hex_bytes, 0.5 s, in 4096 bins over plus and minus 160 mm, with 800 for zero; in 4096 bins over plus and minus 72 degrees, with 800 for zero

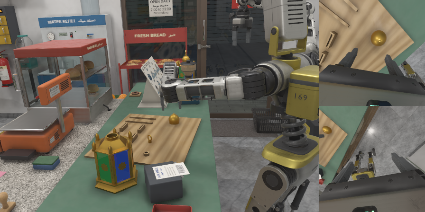R 426 187 1447, 0 100 0, 77 0 64, 110. L 39 487 1314, 0 100 0, 99 0 16, 80. Base. Camera 603, -2 34 94, 100 5 0

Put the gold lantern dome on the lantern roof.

80080080080080080000095E8C08D97FB80185C451800800800
